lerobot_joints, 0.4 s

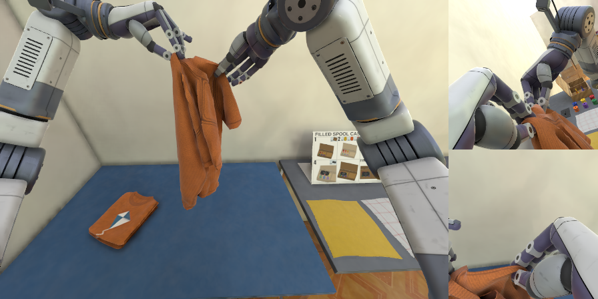R joints 97 21 -45 98 62 -93 99, 561 11 641, 20 73 -65, 96 -26 0, 0, tips 15 40 124, 22 51 126, 6 50 126, -13 47 122, -28 49 109. L joints 95 35 -42 71 129 -76 -25, 545 102 676, -3 -68 -74, -17 73 -66, 0, tips 15 -36 125, 21 -50 126, 7 -48 126, -12 -47 122, -28 -88 110. Torso joints 750. Base. Head 0 34. Camera 139 0 700, 82 0 -57, 0 -100 0
{"right_j1.pos": 97.2, "right_j2.pos": 20.8, "right_j3.pos": -44.9, "right_j4.pos": 97.7, "right_j5.pos": 61.6, "right_j6.pos": -92.6, "right_j7.pos": 98.9, "right_grip.pos": 0, "right_thumb_x.pos": 14.8, "right_thumb_y.pos": 40.4, "right_thumb_z.pos": 124.4, "right_index_x.pos": 21.8, "right_index_y.pos": 51.0, "right_index_z.pos": 125.9, "right_middle_x.pos": 6.0, "right_middle_y.pos": 50.0, "right_middle_z.pos": 125.9, "right_ring_x.pos": -12.5, "right_ring_y.pos": 46.6, "right_ring_z.pos": 122.0, "right_little_x.pos": -28.0, "right_little_y.pos": 49.4, "right_little_z.pos": 109.3, "left_j1.pos": 95.2, "left_j2.pos": 34.7, "left_j3.pos": -42.4, "left_j4.pos": 71.3, "left_j5.pos": 129.4, "left_j6.pos": -76.2, "left_j7.pos": -25.5, "left_grip.pos": 0, "left_thumb_x.pos": 15.4, "left_thumb_y.pos": -36.4, "left_thumb_z.pos": 125.0, "left_index_x.pos": 21.3, "left_index_y.pos": -50.2, "left_index_z.pos": 125.6, "left_middle_x.pos": 7.1, "left_middle_y.pos": -47.9, "left_middle_z.pos": 125.6, "left_ring_x.pos": -12.1, "left_ring_y.pos": -47.0, "left_ring_z.pos": 121.8, "left_little_x.pos": -27.7, "left_little_y.pos": -87.7, "left_little_z.pos": 109.7, "t1.pos": 749.9, "forward.pos": 0.0, "left.pos": 0.0, "turn_left.pos": 0.0, "pan.pos": 0.0, "tilt.pos": 34.5}

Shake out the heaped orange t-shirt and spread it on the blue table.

{"right_j1.pos": 102.4, "right_j2.pos": 18.8, "right_j3.pos": -45.3, "right_j4.pos": 89.4, "right_j5.pos": 66.9, "right_j6.pos": -96.6, "right_j7.pos": 88.7, "right_grip.pos": 0, "right_thumb_x.pos": 19.5, "right_thumb_y.pos": 73.3, "right_thumb_z.pos": 107.6, "right_index_x.pos": 19.2, "right_index_y.pos": 30.0, "right_index_z.pos": 115.8, "right_middle_x.pos": 5.1, "right_middle_y.pos": 39.5, "right_middle_z.pos": 119.9, "right_ring_x.pos": -12.5, "right_ring_y.pos": 46.6, "right_ring_z.pos": 122.0, "right_little_x.pos": -28.0, "right_little_y.pos": 49.4, "right_little_z.pos": 109.3, "left_j1.pos": 93.7, "left_j2.pos": 35.7, "left_j3.pos": -42.2, "left_j4.pos": 73.3, "left_j5.pos": 128.9, "left_j6.pos": -75.1, "left_j7.pos": -25.3, "left_grip.pos": 0, "left_thumb_x.pos": 19.0, "left_thumb_y.pos": -71.4, "left_thumb_z.pos": 107.5, "left_index_x.pos": 19.1, "left_index_y.pos": -29.5, "left_index_z.pos": 116.0, "left_middle_x.pos": 5.0, "left_middle_y.pos": -38.1, "left_middle_z.pos": 120.5, "left_ring_x.pos": -12.2, "left_ring_y.pos": -48.0, "left_ring_z.pos": 121.9, "left_little_x.pos": -27.6, "left_little_y.pos": -89.1, "left_little_z.pos": 109.1, "t1.pos": 750.0, "forward.pos": 0.0, "left.pos": -0.2, "turn_left.pos": 0.0, "pan.pos": 0.1, "tilt.pos": 34.6}
